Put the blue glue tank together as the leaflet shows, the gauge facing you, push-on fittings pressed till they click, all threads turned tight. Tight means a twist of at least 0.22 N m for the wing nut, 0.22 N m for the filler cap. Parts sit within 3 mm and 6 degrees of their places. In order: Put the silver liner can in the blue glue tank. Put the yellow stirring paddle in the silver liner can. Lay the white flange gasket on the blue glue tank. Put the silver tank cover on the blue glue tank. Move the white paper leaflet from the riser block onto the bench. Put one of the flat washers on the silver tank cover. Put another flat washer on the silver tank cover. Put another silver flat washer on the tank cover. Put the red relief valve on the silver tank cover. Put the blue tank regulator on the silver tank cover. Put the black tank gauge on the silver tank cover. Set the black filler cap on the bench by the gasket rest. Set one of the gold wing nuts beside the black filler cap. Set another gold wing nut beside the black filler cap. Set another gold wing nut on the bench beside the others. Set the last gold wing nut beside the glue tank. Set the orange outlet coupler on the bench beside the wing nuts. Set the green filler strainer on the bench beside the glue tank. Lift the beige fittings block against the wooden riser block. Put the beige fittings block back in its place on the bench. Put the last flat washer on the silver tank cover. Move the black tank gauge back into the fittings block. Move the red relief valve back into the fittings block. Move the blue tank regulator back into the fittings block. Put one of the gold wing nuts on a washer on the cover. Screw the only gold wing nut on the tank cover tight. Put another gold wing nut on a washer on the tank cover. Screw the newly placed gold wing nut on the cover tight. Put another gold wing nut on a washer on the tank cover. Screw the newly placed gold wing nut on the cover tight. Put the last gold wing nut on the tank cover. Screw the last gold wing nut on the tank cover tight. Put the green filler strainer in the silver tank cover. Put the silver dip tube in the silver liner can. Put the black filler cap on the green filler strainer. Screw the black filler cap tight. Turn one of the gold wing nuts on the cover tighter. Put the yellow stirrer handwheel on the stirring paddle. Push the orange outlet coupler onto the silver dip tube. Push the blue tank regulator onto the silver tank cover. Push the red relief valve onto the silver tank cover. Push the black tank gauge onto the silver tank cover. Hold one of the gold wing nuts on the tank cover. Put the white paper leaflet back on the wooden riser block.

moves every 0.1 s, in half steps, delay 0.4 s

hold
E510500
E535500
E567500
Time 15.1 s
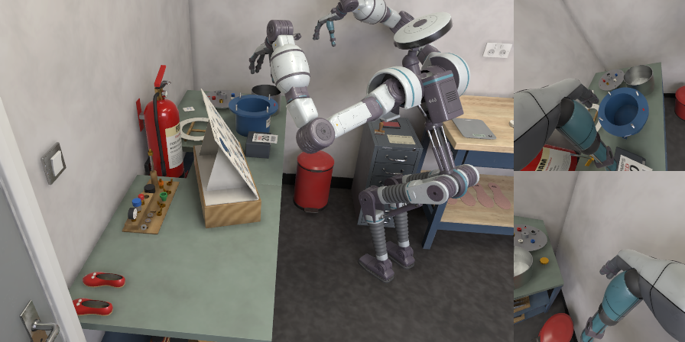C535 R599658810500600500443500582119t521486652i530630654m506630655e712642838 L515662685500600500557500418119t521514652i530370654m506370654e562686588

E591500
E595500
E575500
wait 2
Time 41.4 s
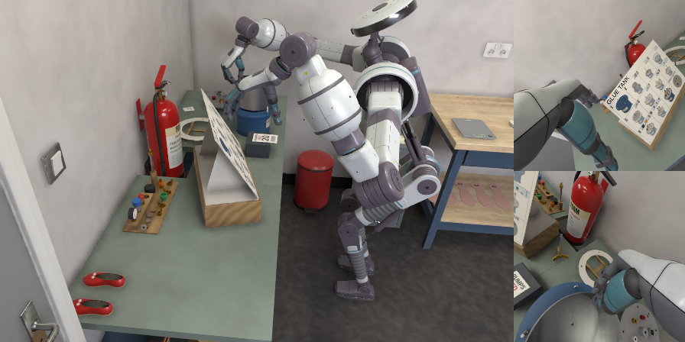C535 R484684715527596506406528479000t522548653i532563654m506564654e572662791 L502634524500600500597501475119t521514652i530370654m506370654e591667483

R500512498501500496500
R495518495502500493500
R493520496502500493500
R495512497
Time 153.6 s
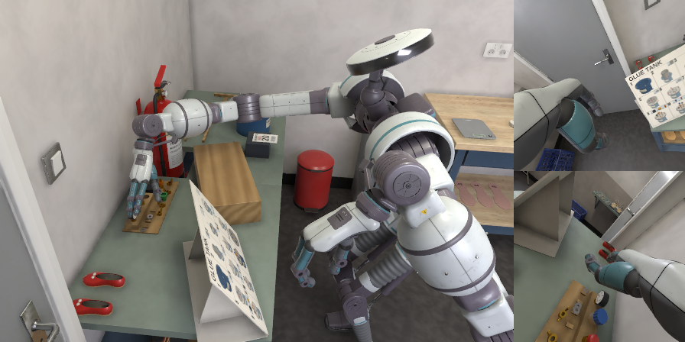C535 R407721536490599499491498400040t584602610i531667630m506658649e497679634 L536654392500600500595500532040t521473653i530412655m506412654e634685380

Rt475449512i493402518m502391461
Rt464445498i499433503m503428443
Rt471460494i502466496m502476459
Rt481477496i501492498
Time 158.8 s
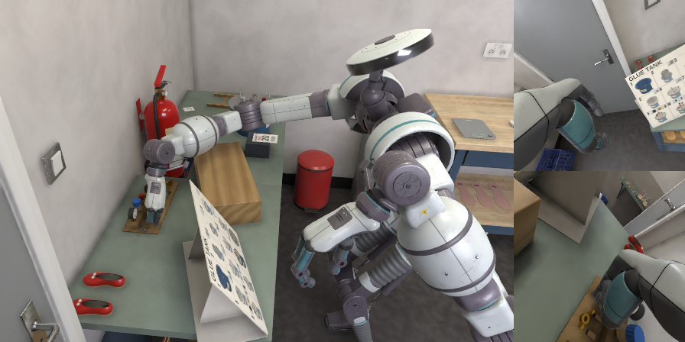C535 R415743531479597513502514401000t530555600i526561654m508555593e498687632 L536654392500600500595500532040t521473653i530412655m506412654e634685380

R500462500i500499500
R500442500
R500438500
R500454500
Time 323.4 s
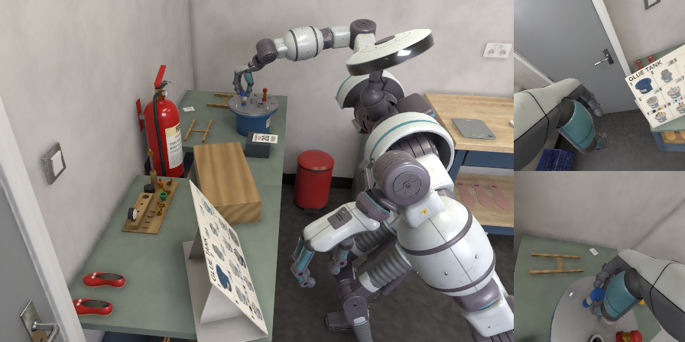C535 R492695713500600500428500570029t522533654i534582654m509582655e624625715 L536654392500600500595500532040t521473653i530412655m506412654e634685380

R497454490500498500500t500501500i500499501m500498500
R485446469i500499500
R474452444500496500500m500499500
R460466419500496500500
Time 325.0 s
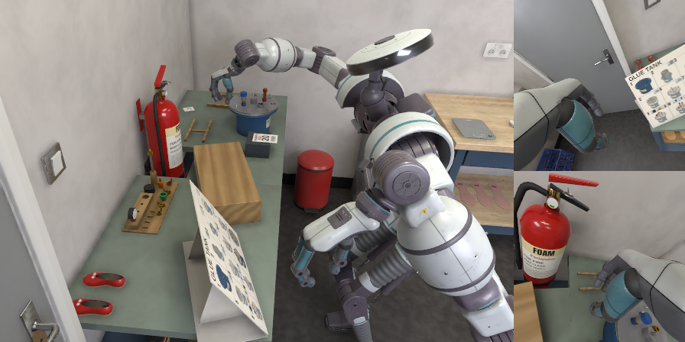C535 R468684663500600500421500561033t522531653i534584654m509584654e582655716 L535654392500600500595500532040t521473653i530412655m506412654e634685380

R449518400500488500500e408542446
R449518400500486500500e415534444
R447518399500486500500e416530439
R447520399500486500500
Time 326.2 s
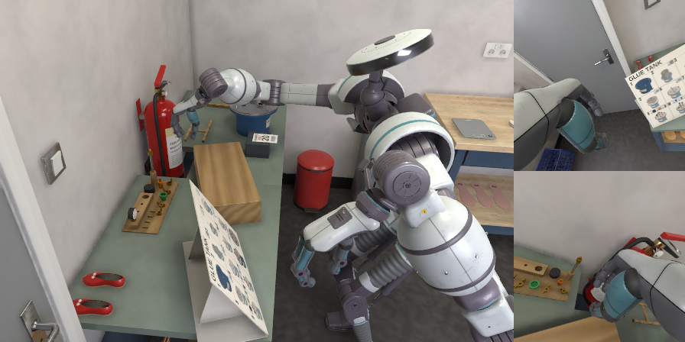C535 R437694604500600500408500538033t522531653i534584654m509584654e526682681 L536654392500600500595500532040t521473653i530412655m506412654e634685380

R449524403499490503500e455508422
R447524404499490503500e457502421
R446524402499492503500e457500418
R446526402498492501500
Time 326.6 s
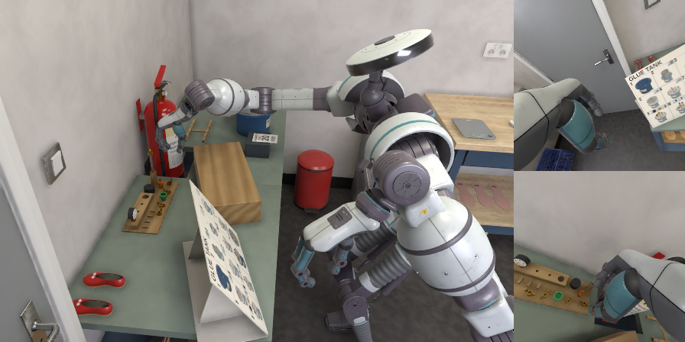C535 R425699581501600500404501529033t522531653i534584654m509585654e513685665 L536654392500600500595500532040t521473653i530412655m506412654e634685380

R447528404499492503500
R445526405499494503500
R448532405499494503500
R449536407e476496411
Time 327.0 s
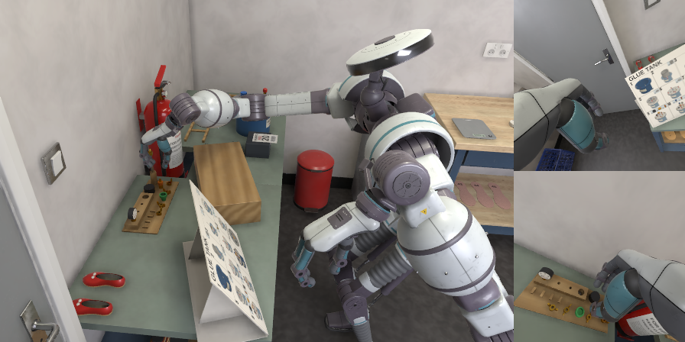C535 R414704561501600500403501523033t522531653i534584654m509585654e504685648 L536654392500600500595500532040t521473653i530412655m506412654e634685380

R453544414499496503500
R463546436499496503500
R477548462
R488530486
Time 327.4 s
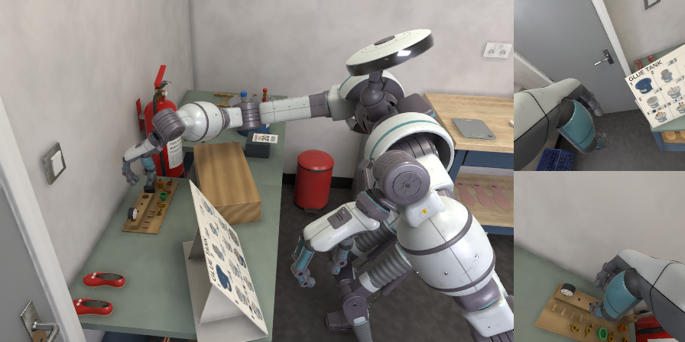C535 R404709544500600500402500519033t522531653i534584654m509585654e497686629 L536654392500600500595500532040t521473653i530412655m506412654e634685380

hold
hold
hold
R498518501500496500500
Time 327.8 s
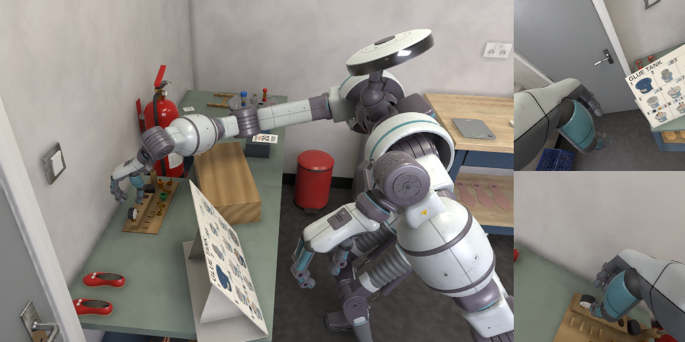C535 R397719529500600501401500516033t522531653i534584654m509585654e494687614 L535654392500600500595500532040t521473653i530412655m506412654e634685380

R495538503
R495550503499496498500
R496548502
R498540501e505512504
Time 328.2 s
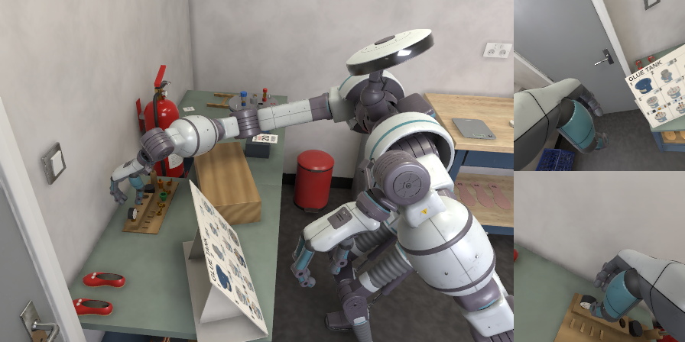C535 R396719529499600500401499516033t522531653i534584654m509585654e495687614 L536654392500600500595500532040t521473653i530412655m506412654e634685380

R500532500
R500516500
hold
R500500500
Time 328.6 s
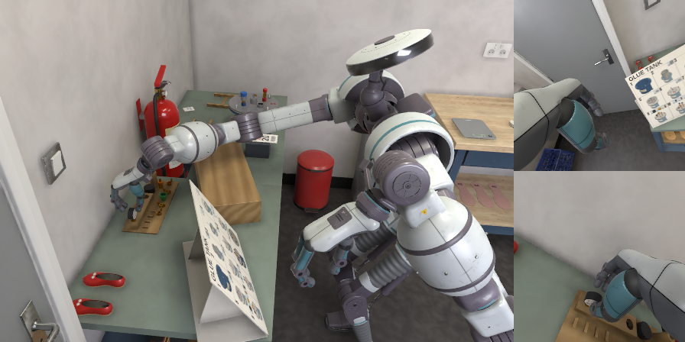C535 R395727530500600500401500514033t522531653i534584654m509585654e496691614 L535654392500600500595500532040t521473653i530412655m506412654e634685380

Rt500502500i500499500m500498500
Rt500506500i500496500m500495500
hold
Rt499505500i500496500m500495500
Rt499505500i500496500m500495500
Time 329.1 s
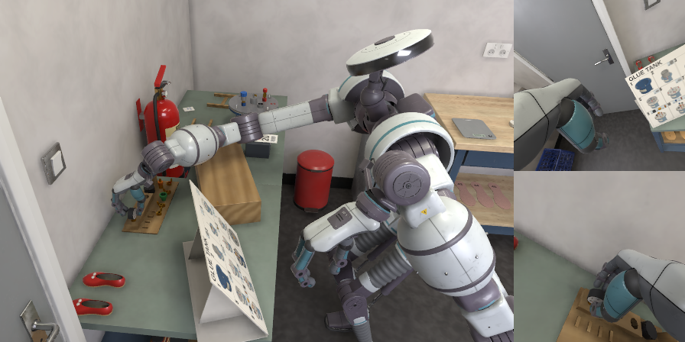C535 R395732530500600500401500513033t522531653i534584654m509585654e496692615 L536654392500600500595500532040t521473653i530412655m506412654e634685380

Rt500505500i500496500m500495500
Rt500505500i500496500m500495500
Rt500500499i500496500m500499500
Ri500496500
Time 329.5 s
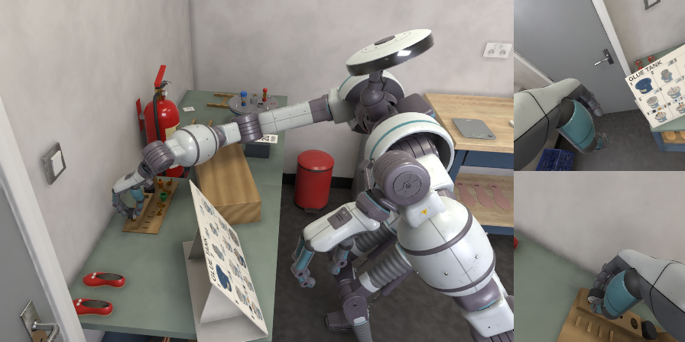C535 R395732530500600500401500513022t522537654i534580654m509579654e496693615 L536654392500600500595500532040t521473653i530412655m506412654e634685380

Rt500504499i499500500m500498499
Rt501511498i499499499m500495498
Rt502516496i499497498m500493497
Rt501516496i499494498m499492497
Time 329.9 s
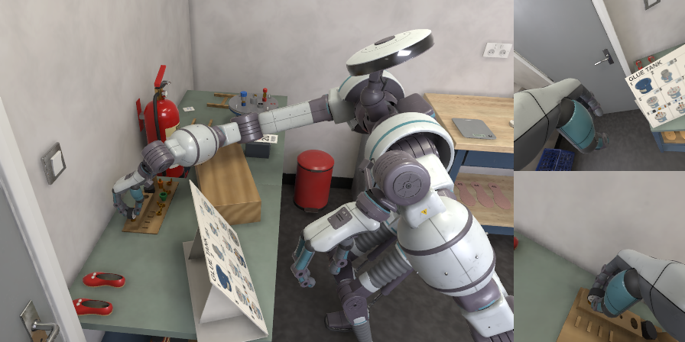C535 R395732530500600500401500513016t521540654i534576655m509576655e496692615 L536654392500600500595500532040t521473653i530412655m506412654e634685380

Ri499493498
R500500500
hold
hold
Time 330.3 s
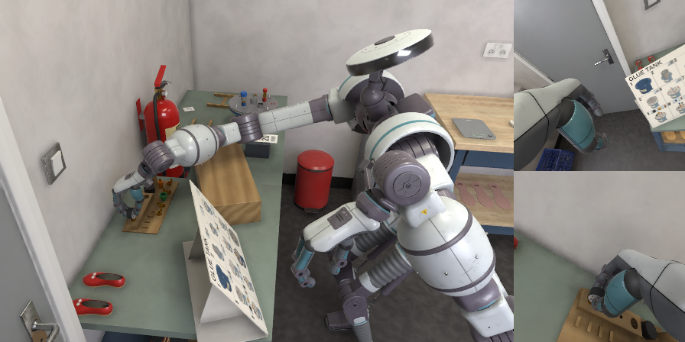C535 R395732530500600500401500513014t522542653i533576654m509575654e496693615 L536654392500600500595500532040t521473653i530412655m506412654e634685380

R500476500
R506450503
R525430512
R548432524
R565432539e508486564
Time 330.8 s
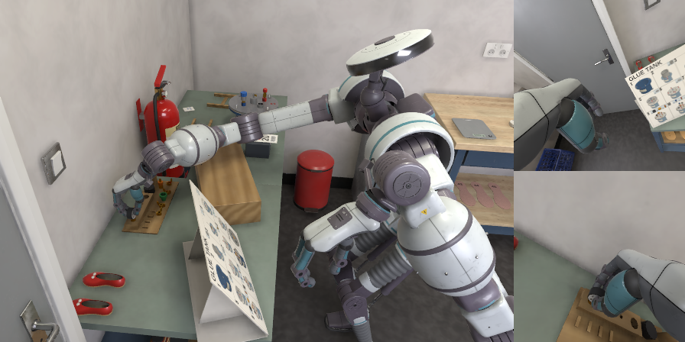C535 R395732530500600500401500513013t522542653i533576654m509575655e496693615 L536654392500600500595500532040t521473653i530412655m506412654e634685380

R574434551e512486576
R577438560e516488578
R576442563e519490576
R573442570
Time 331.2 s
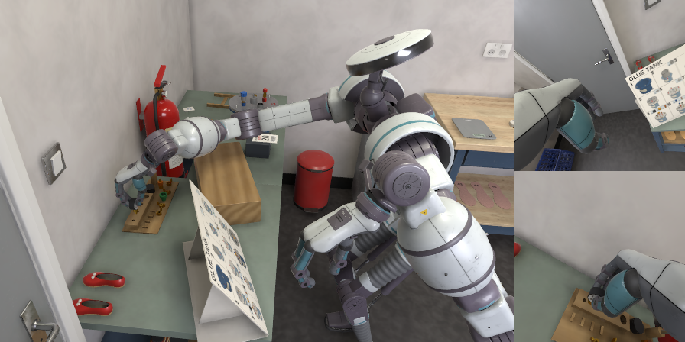C535 R400720532500600500401500513013t522542653i533576654m509575655e496690619 L535654392500600500595500532040t521473653i530412655m506412654e634685380

R570444573
R567446580
R563448582
R559450586e535478579
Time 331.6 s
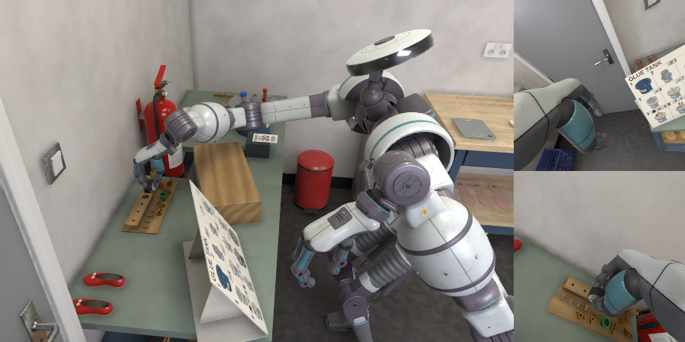C535 R415708543499600499401499514013t522542653i533576654m509575655e500688635 L536654392500600500595500532040t521473653i530412655m506412654e634685380

R558452589e539478579
R553452592e542476580
R552456595t500514496e546476580
R549456597
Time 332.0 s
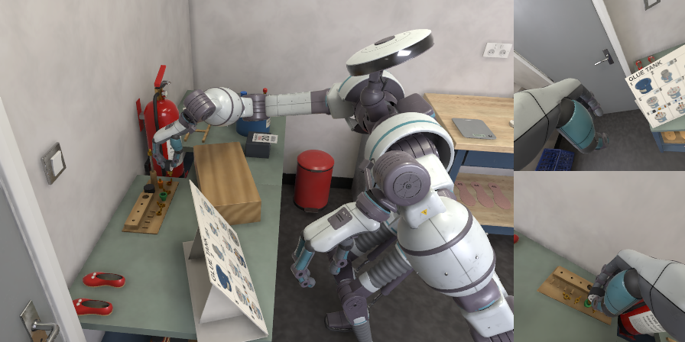C535 R427698557499600499401499513013t522542653i533576654m509575655e506686651 L536654392500600500595500532040t521473653i530412655m506412654e634685380

R547456597
R543460599501502497500
R541460603
R539462604e572468577
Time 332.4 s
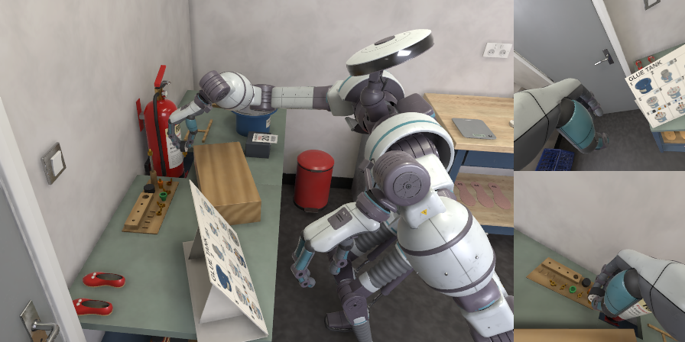C535 R440687577499600499401499514013t522542653i533576654m509575655e514681668 L536654392500600500595500532040t521473653i530412655m506412654e634685380

R537464605e578466576
R535466604e580466570
R535470604e584468566
R531472606e589466563
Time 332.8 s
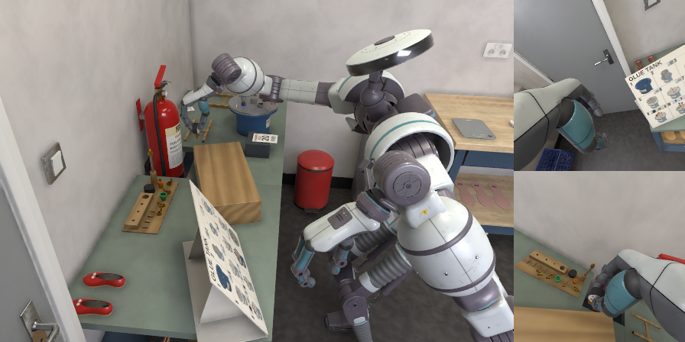C535 R449679597500600500401500514013t521542653i533575654m509575655e527677683 L536654392500600500595500532040t521473653i530412655m506412654e634685380

R530472609e598464562
R530476609
R530476609
R529480610
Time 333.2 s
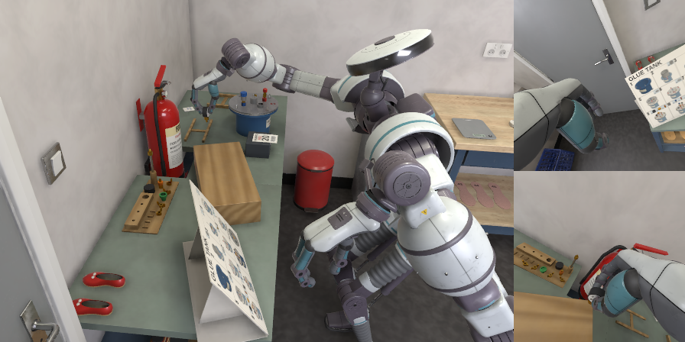C535 R457672619500600500401500514013t521542653i533575654m509575655e543670698 L536654392500600500595500532040t521473653i530412655m506412654e634685380

R529482610
R529486610501502502500
R529490610
R527494611
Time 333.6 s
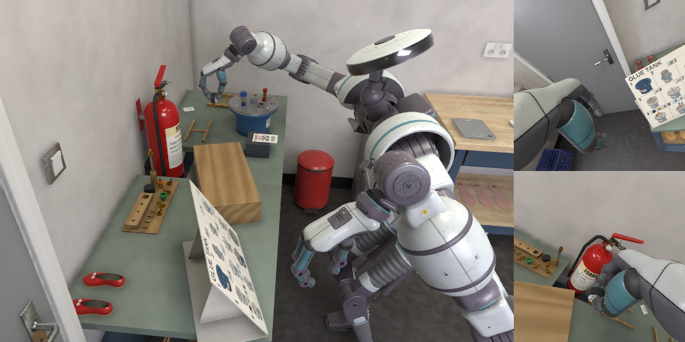C535 R462667638500600500401500514013t521542653i533575654m509575655e564663710 L536654392500600500595500532040t521473653i530412655m506412654e634685380

R528496613t499514496
R530502612e598434503
R530506612500500500500e590442498
R530512609e581448494
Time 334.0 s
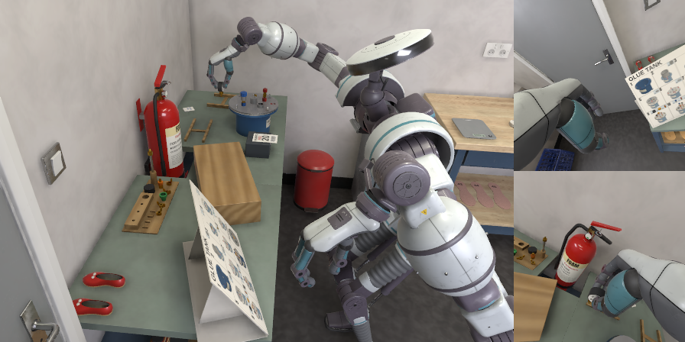C535 R468664660500600500401500515013t521542653i533575654m509575655e586650717 L536654392500600500595500532040t521473653i530412655m506412654e634685380

R532518608e573454492
R533526605
R535534604
R536544599
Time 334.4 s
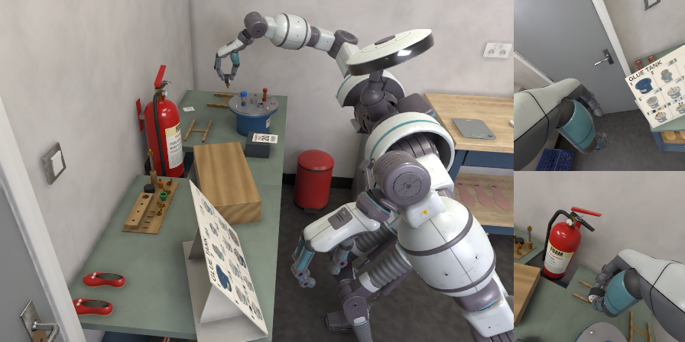C535 R474664683500600500401500515013t521542653i533575654m509575655e607637718 L536654392500600500595500532040t521473653i530412655m506412654e634685380

R538554593
R537570580
R533580564
R522580540
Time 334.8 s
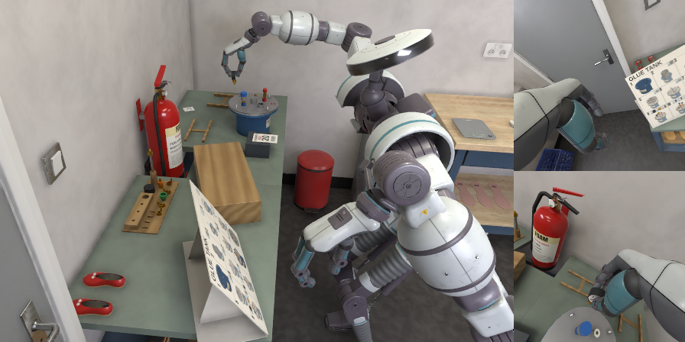C535 R481670708500600499401500515013t521542653i533575654m509575655e620628716 L536654392500600500595500532040t521473653i530412655m506412654e634685380

R511568519e509506500
R505540504
R500514500
hold
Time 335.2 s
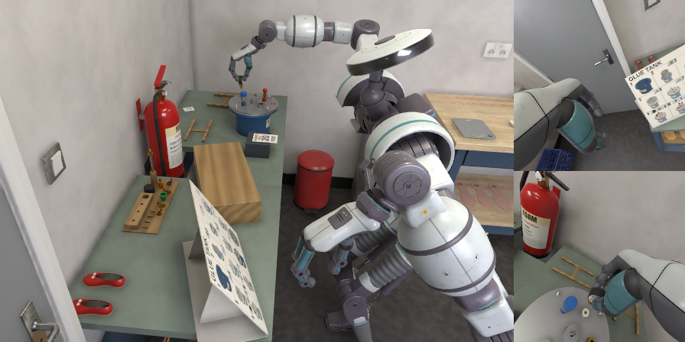C535 R489683725500600499401500515013t521542653i533575654m509575655e628625714 L536654392500600500595500532040t521473653i530412655m506412654e634685380

hold
R501502497502494499500
R503506496502490499500
R503508496500490500500
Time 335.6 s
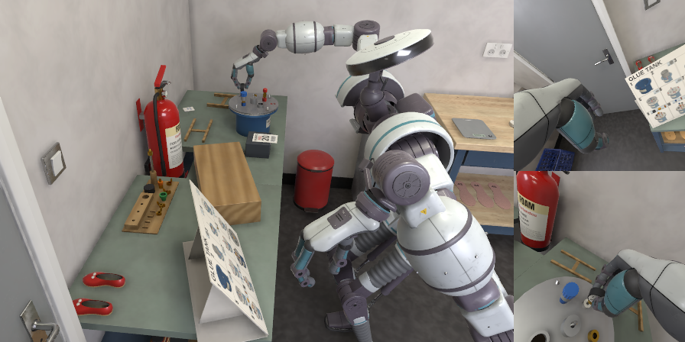C535 R490693727500600499401500515013t521542653i533575654m509575655e629626714 L535654392500600500595500532040t521473653i530412655m506412654e634685380

R501506497
R498508501
R496508502
R497510504
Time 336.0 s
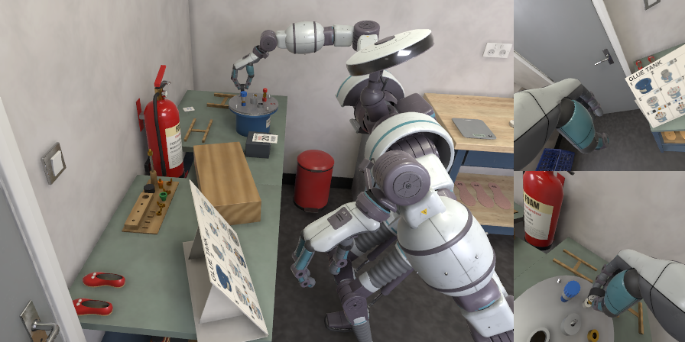C535 R490693727500600500401500510013t521542653i533575654m509575655e629626714 L536654392500600500595500532040t521473653i530412655m506412654e634685380

R496508502
R500508500
R502506499
hold
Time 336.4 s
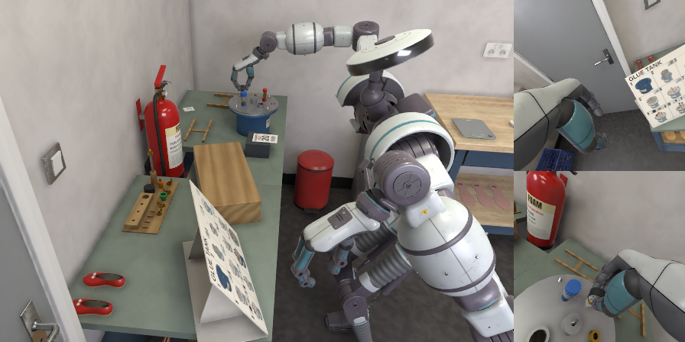C535 R490695727500600500400500509013t521542653i533575654m509575655e628627715 L536654392500600500595500532040t521473653i530412655m506412654e634685380

hold
hold
Rt500507498i500497499m500496498
Rt501500500i500499500m500499500
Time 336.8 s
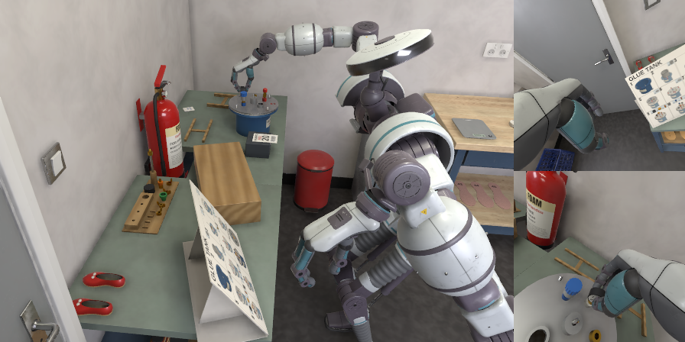C535 R490696727500600500400500509013t521542653i533575654m509575655e628627715 L536654392500600500595500532040t521473653i530412655m506412654e634685380

Rt500499500i500501500m500501500
hold
Rt499500500i500502500m500501500
Rt500499500m500501500
Rt500495500i500505500m500505500
Rt500494499i500505500
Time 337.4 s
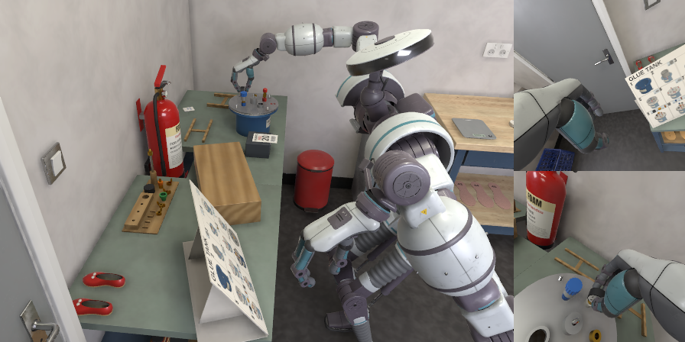C535 R490696727500600500400500509016t521540654i534576654m509576655e628627715 L536654392500600500595500532040t521473653i530412655m506412654e634685380

Rt500496499i500504500
Ri500501500
R500486500t501500500
R500462500
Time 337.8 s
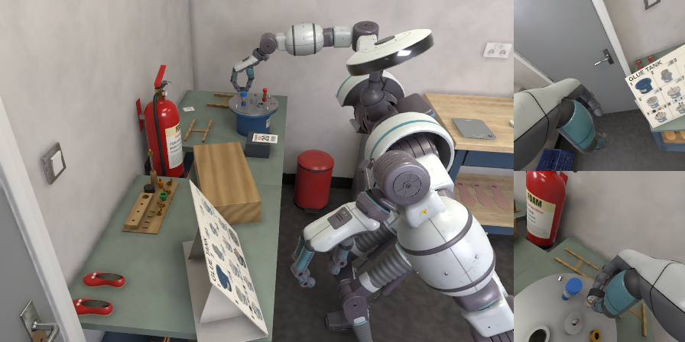C535 R490696727500600500400500509020t521538654i534578654m509578655e628627715 L536654392500600500595500532040t521473653i530412655m506412654e634685380

R489442492t501497500i500503500m500504499
R471434480t500493500i500507500m500507499
R452438458t500490500i500510500m500510500
R442446436t500489500i500511500m500511500
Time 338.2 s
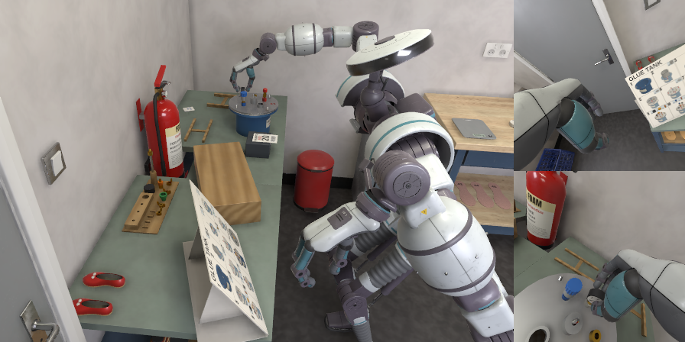C535 R490696727500600500400500509027t521534653i534582654m509581655e628627715 L536654392500600500595500532040t521473653i530412655m506412654e634685380

R443456417e445530512
R448464405e442536511
R456470399
R464476394
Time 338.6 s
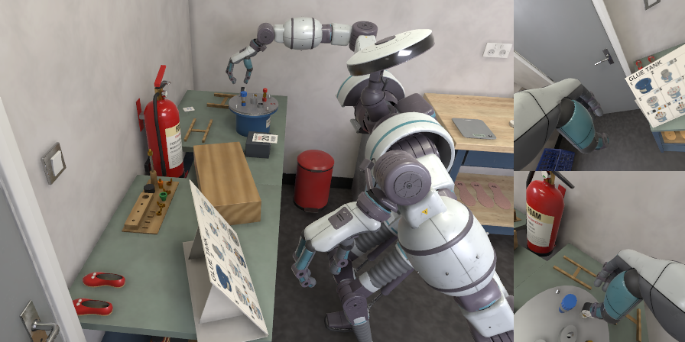C535 R486685724500600500400500509036t521530653i534586654m509586654e624627715 L536654392500600500595500532040t521473653i530412655m506412654e634685380

R471480393
R473484389
R476488390
R479492388
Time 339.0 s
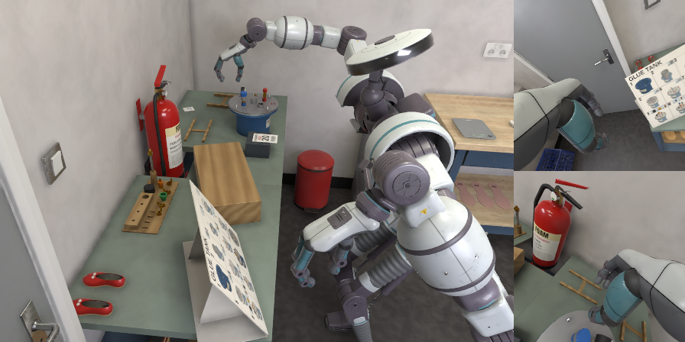C535 R474675705500600500400500509054t521521653i534595654m509595654e613634718 L536654392500600500595500532040t521473653i530412655m506412654e634685380

R481494387
R481496387
R479498388
R479502388e401558477
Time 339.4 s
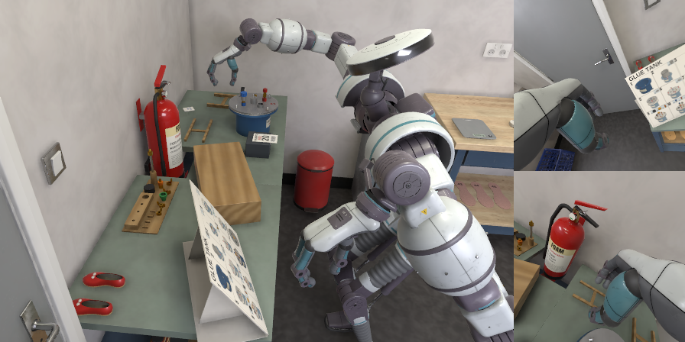C535 R469672685500600500400500509054t521521653i534595654m509595654e600641718 L536654392500600500595500532040t521473653i530412655m506412654e634685380

R478502386500502500500e397550470
R477504387500504500500
R474508386500506500500
R470514388499506498500
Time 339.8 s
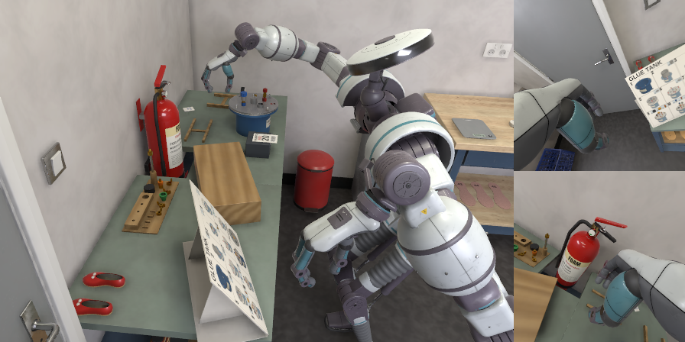C535 R465670662500600500400500510054t521521653i534595654m509596654e583653716 L536654392500600500595500532040t521473653i530412655m506412654e634685380

R467514390500508500500
R463516395500510500500
R459522397500512500500e395528425
R451526399500514500500e399522421
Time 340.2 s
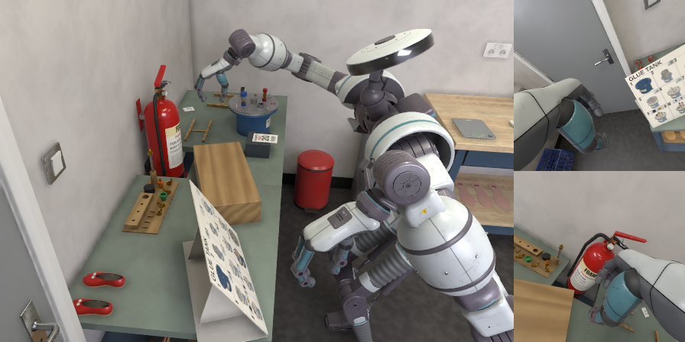C535 R460671636500600500401500512054t521521653i534595654m509596654e561663709 L536654392500600500595500532040t521473653i530412655m506412654e634685380

R445530405500514500500e406520417
R439534410500516500500
R433542420501518502500
R426548429501518502500
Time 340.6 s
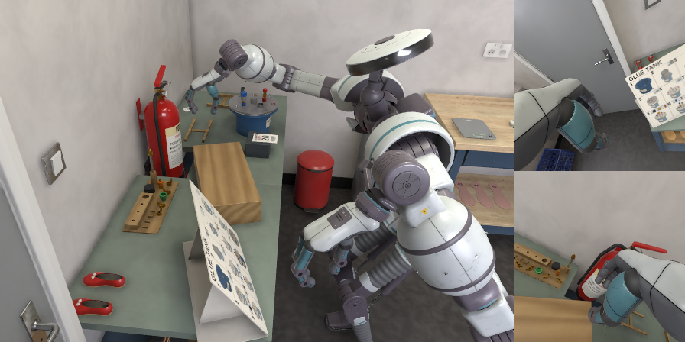C535 R453675615500600500402500519054t521521653i534595654m509596654e538671695 L536654392500600500595500532040t521473653i530412655m506412654e634685380

R421554439501518502500
R416558448501520502500e451516427
R415564458501520502500
R415568467499518503500
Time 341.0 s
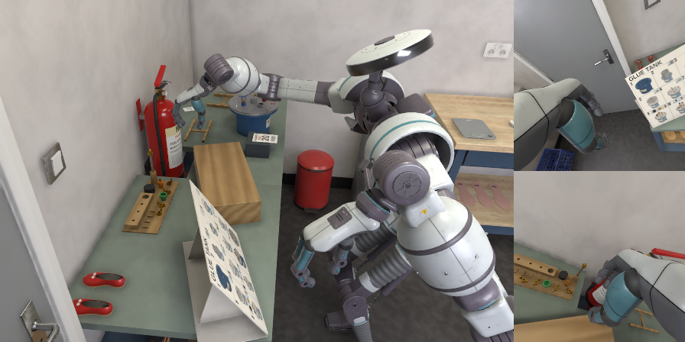C535 R440681596501600500405501531054t521521653i534595654m509596654e520676677 L536654392500600500595500532040t521473653i530412655m506412654e634685380

R418578476499514503500
R422584486499514503500
R425590493501512502500e488528457
R435594497501510502500e491526464
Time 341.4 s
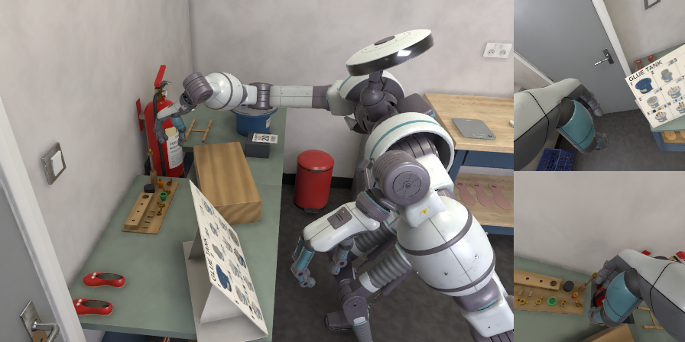C535 R426691586501600501409500542054t521521653i534595654m509596654e509680661 L536654392500600500595500532040t521473653i530412655m506412654e634685380

R446596502499508503500e498530471
R462598505499508503500e505536479
R476584506e507532487
R489562506499504503500
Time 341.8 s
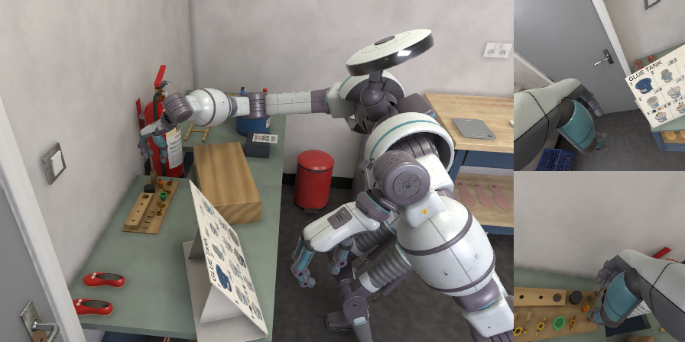C535 R408709580501600500415501552054t521521653i534595654m509596654e505685650 L536654392500600500595500532040t521473653i530412655m506412654e634685380

R497536506
R501516502
hold
hold
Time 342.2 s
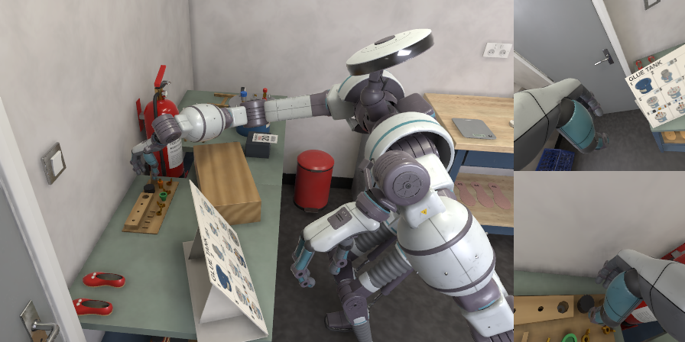C535 R399727580501600500418500557054t521521653i534595654m509596654e504691644 L536654392500600500595500532040t521473653i530412655m506412654e634685380

R502526499
R504548498
R504558500
R501542502
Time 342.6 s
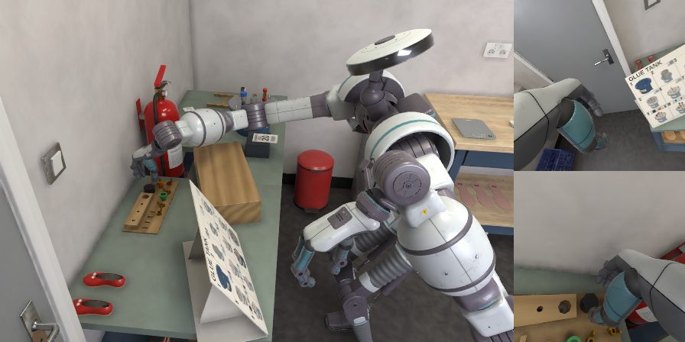C535 R399732580500600500418500557054t521521653i534595654m509596654e505693644 L536654392500600500595500532040t521473653i530412655m506412654e634685380

R502526499
hold
hold
Rt500503500i500499500m500499500
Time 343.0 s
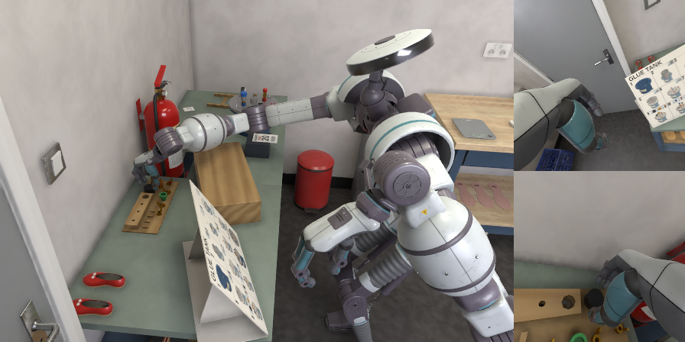C535 R399738580500600500418500557054t521521653i534595654m509596654e507697643 L536654392500600500595500532040t521473653i530412655m506412654e634685380

Rt500506500i500495500m500496500
hold
Rt500504500i500495500m500496500
Rt500503500i500496500m500496500
